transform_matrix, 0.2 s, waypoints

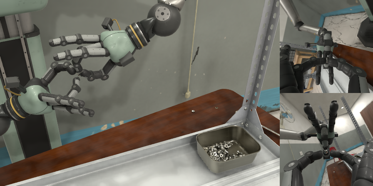R 410 81 985, 27 86 43, 94 -14 -32, 15, tips 0 -17 129, 23 101 131, 0 15 130, -23 101 131. L 410 83 989, -28 -83 -48, -19 54 -82, 2, tips 0 12 129, 23 -91 138, 0 -8 130, -23 -91 138. Camera 990 -105 1313, -72 44 -54, 53 85 0
right matrix: 0.213 0.939 0.271 0.410 -0.489 -0.138 0.861 0.081 0.846 -0.316 0.430 0.985; gripper: 0.015; thumb: 0.000 -0.017 0.129; index: 0.023 0.101 0.131; middle: 0.000 0.015 0.130; ring: -0.023 0.101 0.131
left matrix: -0.940 -0.191 -0.283 0.410 0.141 0.538 -0.831 0.083 0.311 -0.821 -0.479 0.989; gripper: 0.002; thumb: 0.000 0.012 0.129; index: 0.023 -0.091 0.138; middle: 0.000 -0.008 0.130; ring: -0.023 -0.091 0.138

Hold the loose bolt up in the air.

right index: 0.023 0.104 0.129; middle: 0.000 0.016 0.131; ring: -0.023 0.104 0.129
left matrix: -0.940 -0.191 -0.283 0.408 0.142 0.537 -0.831 0.080 0.311 -0.822 -0.478 0.987; gripper: 0.000; thumb: 0.000 0.011 0.128; middle: 0.000 -0.004 0.129
